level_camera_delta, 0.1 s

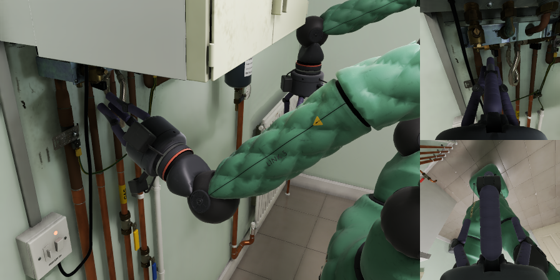R 250 427 976, 0 100 0, 44 0 90, 102. L -166 243 629, -72 -34 61, 70 -32 64, 13. Camera 1439, 1 44 90, 100 -1 0

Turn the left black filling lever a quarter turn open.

R500500500500500500501 L482496511500500500500
